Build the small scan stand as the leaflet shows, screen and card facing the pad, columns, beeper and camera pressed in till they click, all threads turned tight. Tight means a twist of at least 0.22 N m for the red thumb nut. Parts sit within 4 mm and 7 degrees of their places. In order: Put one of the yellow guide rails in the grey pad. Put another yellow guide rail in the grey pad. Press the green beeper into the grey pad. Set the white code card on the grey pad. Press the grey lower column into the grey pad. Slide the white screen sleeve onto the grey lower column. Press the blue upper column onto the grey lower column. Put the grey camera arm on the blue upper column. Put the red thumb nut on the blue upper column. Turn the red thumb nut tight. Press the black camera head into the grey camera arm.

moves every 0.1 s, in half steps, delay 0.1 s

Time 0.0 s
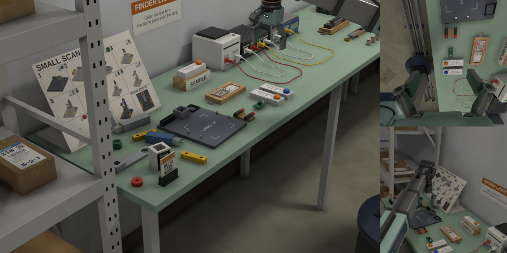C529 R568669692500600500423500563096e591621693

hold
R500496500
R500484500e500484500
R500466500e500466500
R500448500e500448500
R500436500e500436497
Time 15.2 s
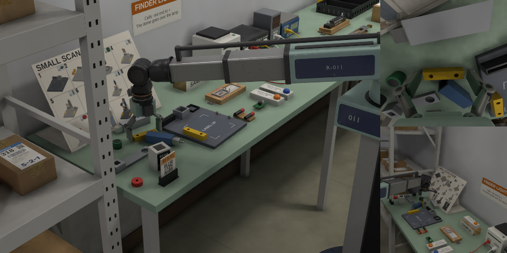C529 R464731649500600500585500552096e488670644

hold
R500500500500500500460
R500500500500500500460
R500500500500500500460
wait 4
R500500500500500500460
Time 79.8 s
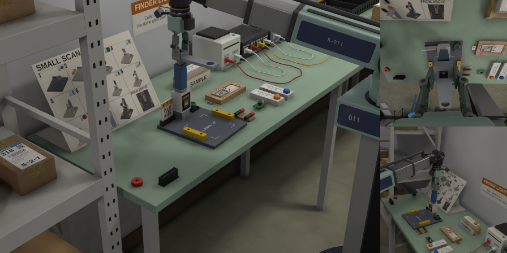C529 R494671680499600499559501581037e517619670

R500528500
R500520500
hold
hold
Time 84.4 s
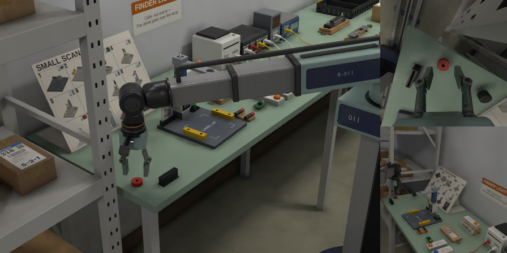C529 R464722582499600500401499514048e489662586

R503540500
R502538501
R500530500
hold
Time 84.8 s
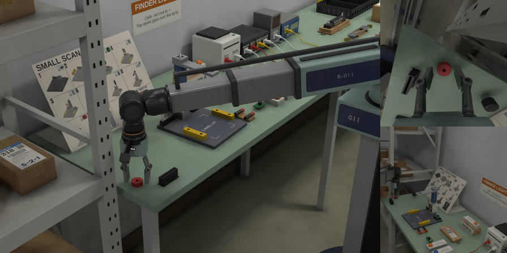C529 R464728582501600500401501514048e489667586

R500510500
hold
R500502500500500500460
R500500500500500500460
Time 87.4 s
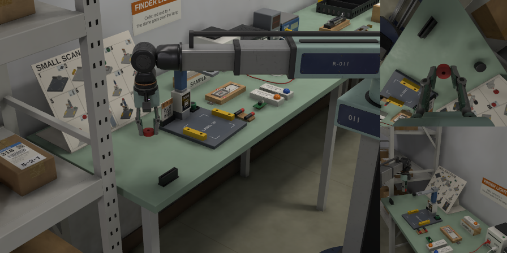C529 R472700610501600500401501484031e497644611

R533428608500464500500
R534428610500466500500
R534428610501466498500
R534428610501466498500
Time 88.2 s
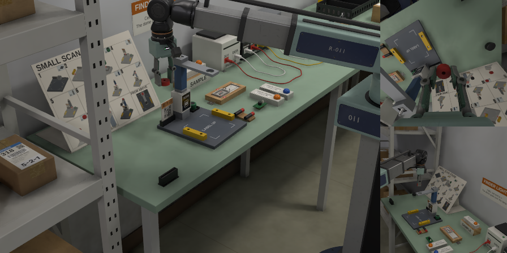C529 R483676647501600500415501447031e507623642

R533428608501464498500
R533430608501464498500
R531434604501466498500
R531456594500468500500
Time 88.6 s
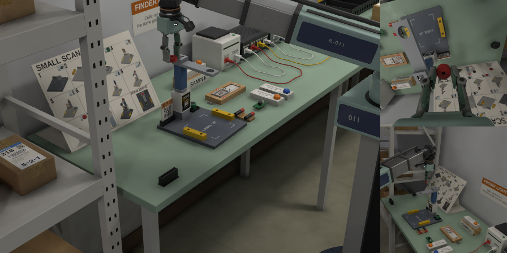C529 R488664665501600500428501430031e511613657

R526484581500474500500
R517516556500482500500
R508536532
R503534512
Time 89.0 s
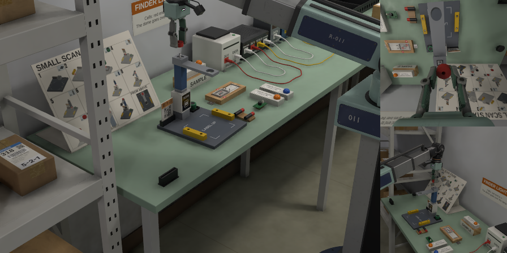C529 R493659678501600500439500421031e515609670

hold
hold
hold
R503508500502500501500
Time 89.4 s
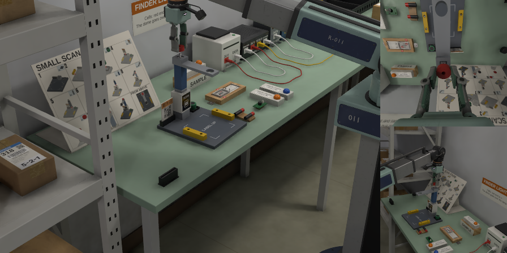C529 R493664681501600500441501419031e515612671

R506516499500500503500
R506520499
R503520500
R500520500
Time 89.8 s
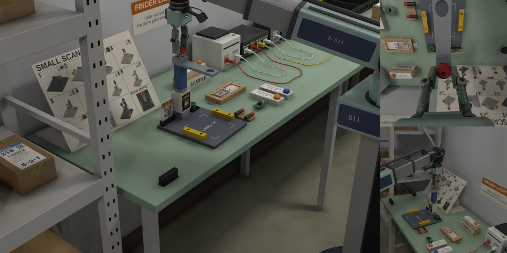C529 R494666680500600500441500419031e516614670

R500520500
R500514500
hold
hold
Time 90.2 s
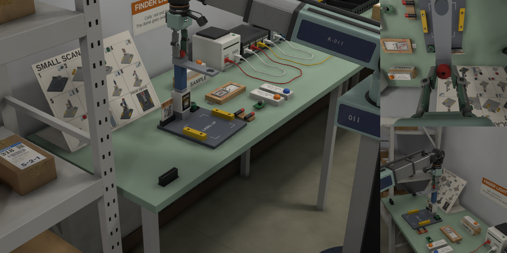C529 R494669680500600500441500419031e516617670

R500504500500544500500
R500504500500588500500
R500504500500622500500
R500504500500634500500
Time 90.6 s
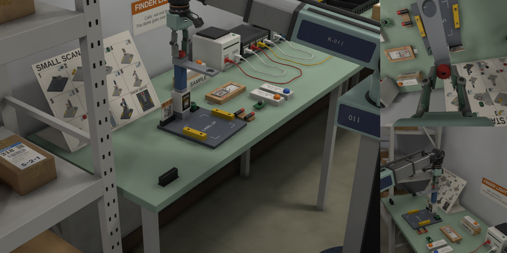C529 R494669680500600500421500438031e516617670

R500504500500638500500
R500504500500638500500
R502504501500638500500
R502504501500638500500
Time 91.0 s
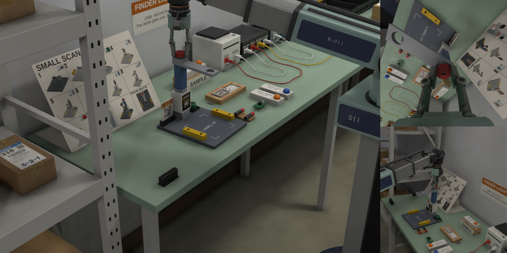C529 R494669680500600500401500510030e516617670

R502504501500638500500
R502504501500638500500
R502504501500638500500
R502504501500638500500
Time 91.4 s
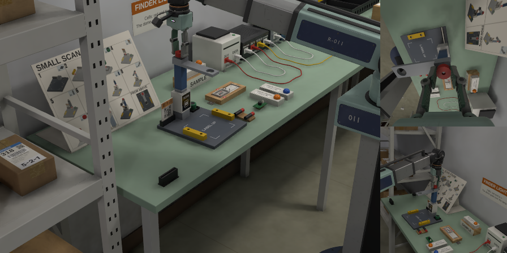C529 R494669680500600500429500571030e516617670

R502504501502640501500
R503504500502640501500
R503502500502638501500
R503502500502638501500
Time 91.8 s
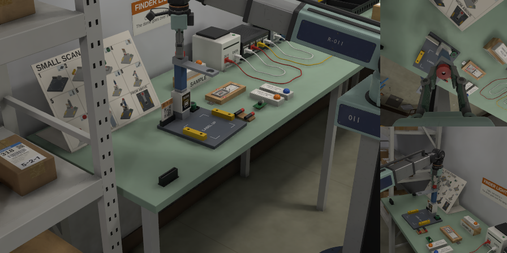C529 R494669680500600500510500600030e516617671

R503502500502638501500
R503502500502638501500
R503502500502638501500
R503502500500638500500
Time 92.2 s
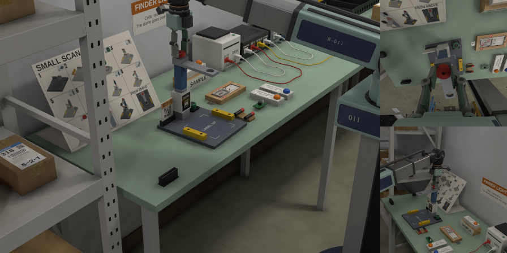C529 R494669681500600500570500571030e516617671

R501502498500638500500
R501502498500640500500
R501502498500640500500
R501502498500638500500
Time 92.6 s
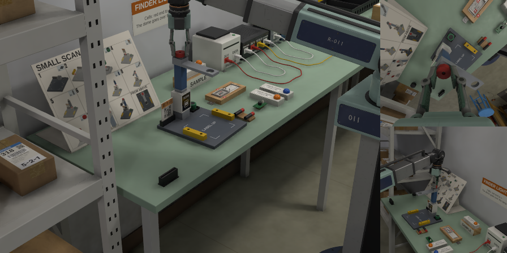C529 R494669681500600500600500491030e516617671

R501502498500638500500
R501502498500638500500
R501502498500638500500
R500502500500638500500
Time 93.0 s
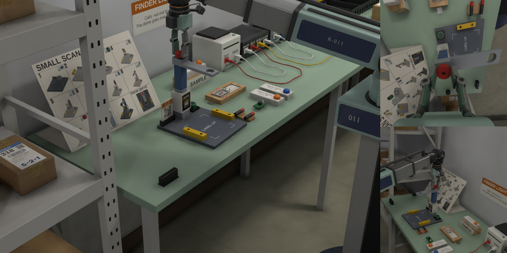C529 R494669681500600500572500430030e516617671

R500502500500638500500
R500502500500632500500
R500502500502596501500
hold
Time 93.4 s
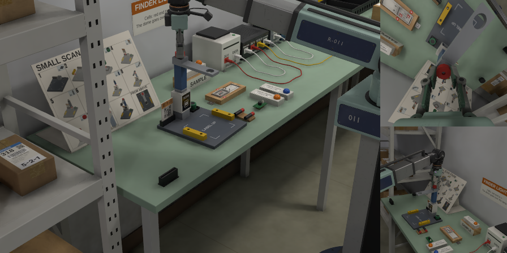C529 R494669681500600500503500400030e516617671

hold
hold
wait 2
R500502500500502500512
hold
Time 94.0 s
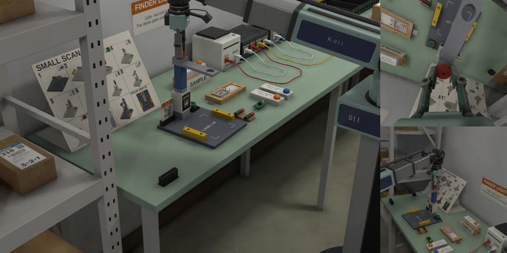C529 R494669680500600500480500402030e516617670

hold
R500500500502500501500
hold
hold
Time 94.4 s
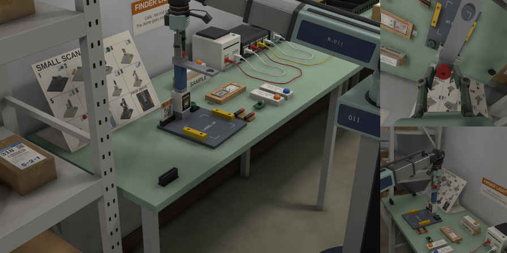C529 R494669680500600500479500402043e516617671

R500500500500476500500
R500500500500434500500
R500500500500396500500
R500500500500372500500
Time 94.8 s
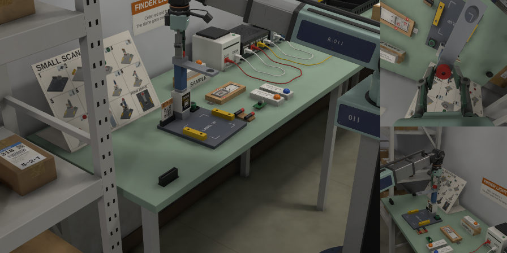C529 R494669680500600500491500400043e517617670

R500500500501366498500
R500500500501362498500
R500500500501362498500
R500500500500362500500
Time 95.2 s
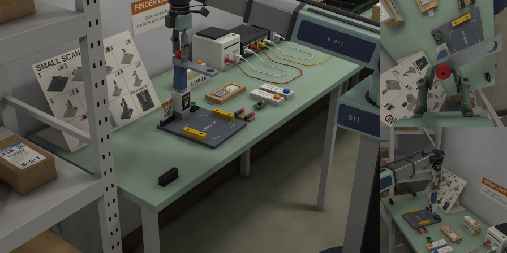C529 R494669680500600501553501415043e517617670

R500500500500362500500
R500500500500364500500
R500500500501364498500
R500500500501362498500
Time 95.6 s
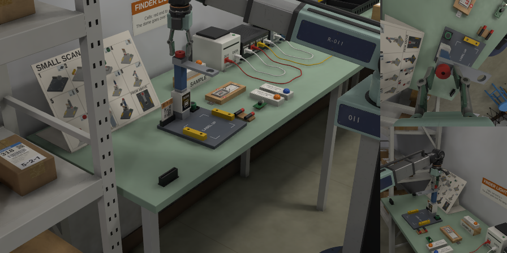C529 R494669680500600500597501477043e517617670

R500500500501362498500
R500500500501362498500
R500500500500362500500
R500500500500362500500
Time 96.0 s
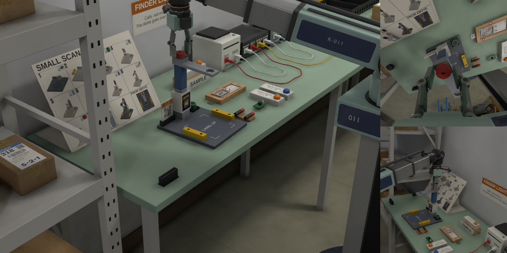C529 R494669680500600501579500561043e517617670

R500500500500362497500
R500500500501364498500
R500500500501364498500
R500500500500362500500
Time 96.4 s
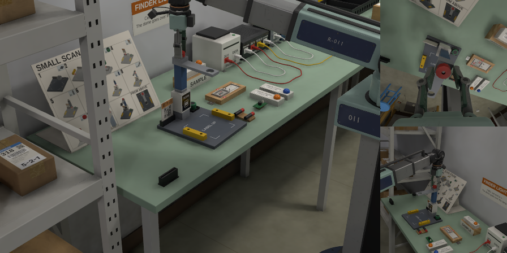C529 R494669680500600500513500599043e517617670

R500500500500362500500
R500500500500362500500
R500500500501362498500
R500500500501362498500
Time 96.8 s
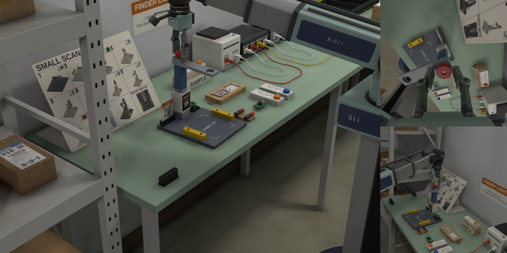C529 R494669680500600500447500585043e517617670

R500500500501362498500
R500500500500364500500
R500500500500364500500
R500500500500362500500
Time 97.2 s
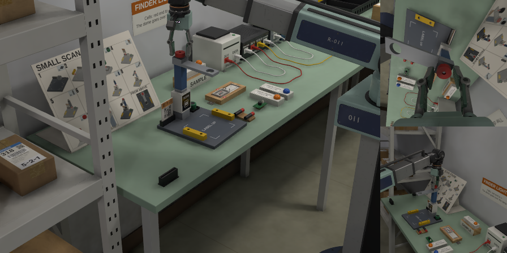C529 R494669680500600501403500523043e517617670

R500500500500386500500
R500500500500428500500
R500500500500468500500
hold
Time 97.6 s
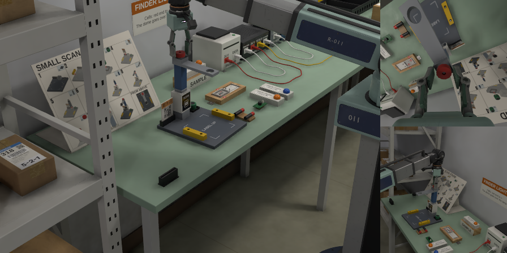C529 R494669680500600500414500449043e517617670

R500500500500498500485
hold
hold
hold
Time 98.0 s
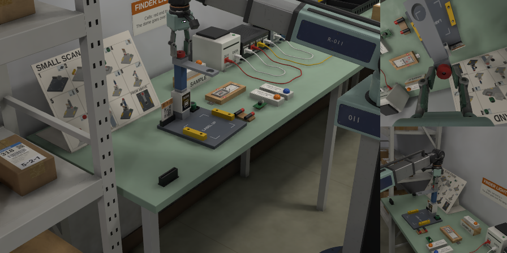C529 R494669680500600500416500445038e517617670

R500500500500524500500
R500500500500566500496
R500500500500604500500
R500500500500626500500
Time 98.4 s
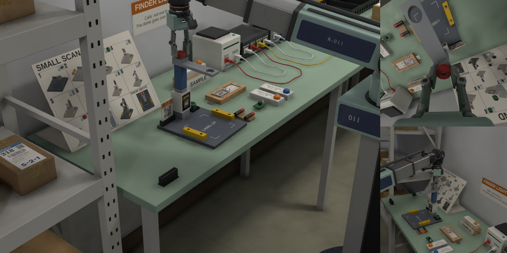C529 R494669680500600500410500456031e517617670

R500500500500634500500
R502500501500638500500
R502500501500638500500
R502500501500638500500
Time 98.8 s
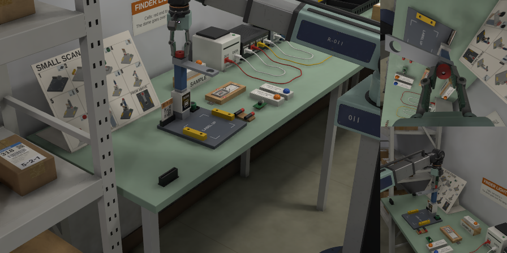C529 R494669680500600500402500518031e516617670

R502500501500638500500
R502500501500638500500
R502500501500638500500
R503500500500638500500
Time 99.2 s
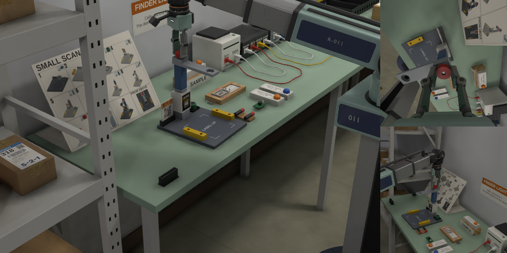C529 R494669680500600500443500582031e516617670

R503500500502638501500
R503500500502638501500
R503500500499638502500
R503500500499638502500
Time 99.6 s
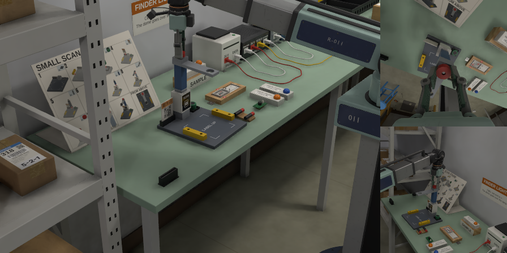C529 R494669680500600500528500596031e516617670

R503500500500638500500
R501500498500638500500
R501500498500638500500
R501500498499638502500
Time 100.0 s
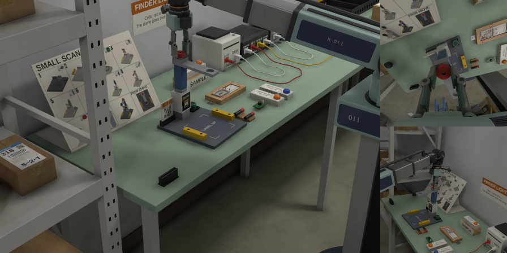C529 R494669681500600500588500548031e516617670

R501500498499638502500
R501500498499638502500
R501500498500636500500
R501500498500636500500
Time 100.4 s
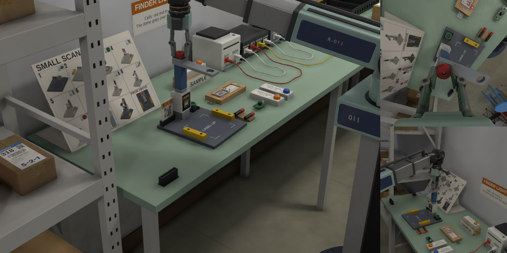C529 R494669681500600500596500472031e516617670

R500500500502638501500
R500498500500638503500
R500498500500638503500
R500498500500638503500
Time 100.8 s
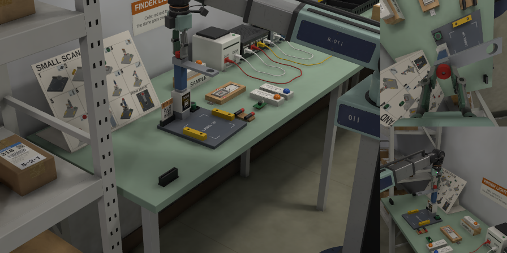C529 R494669681500600500548500412031e516617670

R500498500502614501500
R500498500500572500500
hold
R500498500500510500500
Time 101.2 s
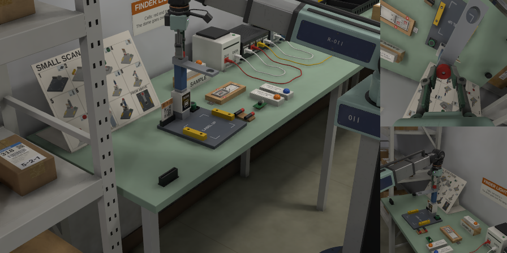C529 R494669680500600500484500401031e516617671

hold
hold
R500498500502500501512
hold
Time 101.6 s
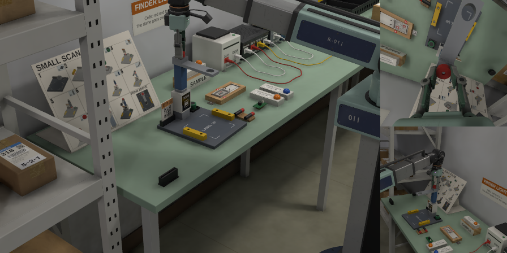C529 R494669680500600500480500402031e516617671

hold
hold
R500502500500494500500
R500500500500456500500
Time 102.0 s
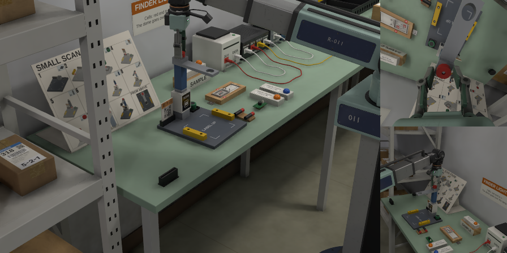C529 R494669680500600501480500402043e517617670

R500500500500414500500
R500500500501382498500
R500500500501368498500
R500500500501364498500
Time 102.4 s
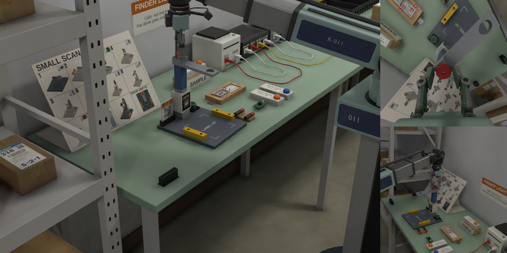C529 R494669680499600500517501401043e517617670

R500500500500362500500
R500500500500362500500
R500500500501362498500
R500500500501362498500
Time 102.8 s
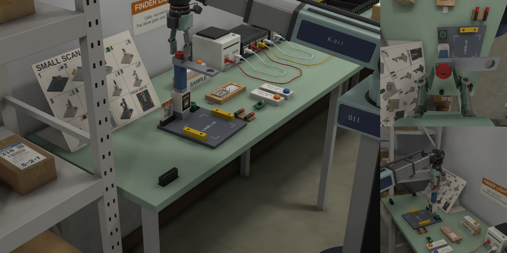C529 R494669680499600500587501450043e517617670

R500500500501362498500
R500500500500364497500
R500500500498364499500
R500500500500362500500
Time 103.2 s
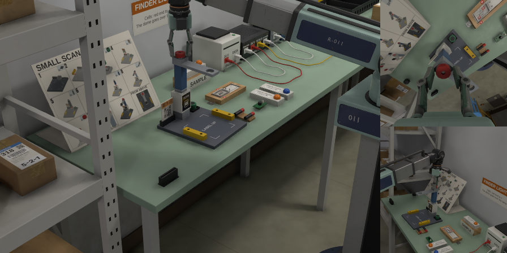C529 R494669680500600501597500526043e517617670

R500500500500362500500
R500500500501362498500
R500500500501362498500
R500500500501362498500
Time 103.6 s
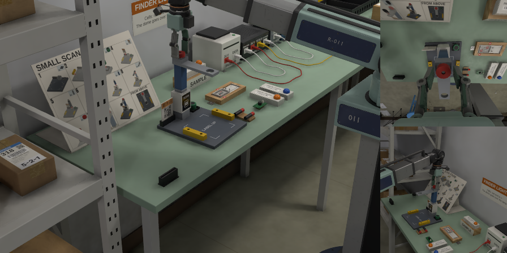C529 R494669680500600500550500587043e517617670

R500500500500362500500
R500500500500364500500
R500500500500364500500
R500500500501362498500
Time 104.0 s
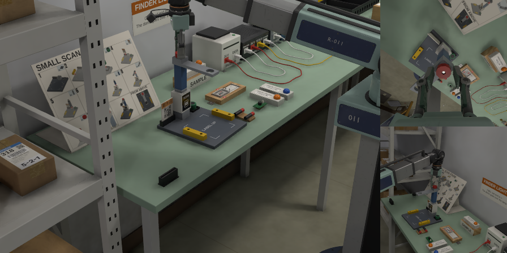C529 R494669681500600500474500597043e517617670

R500500500501362498500
R500500500501362498500
R500500500500362500500
R500500500500362500500
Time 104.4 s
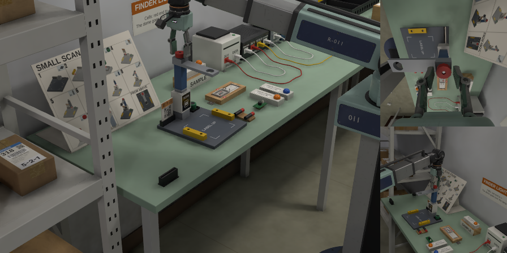C529 R494669681500600501413500550043e516617670

R500500500500362500500
R500500500501364498500
R500500500501370498500
R500500500500406500500
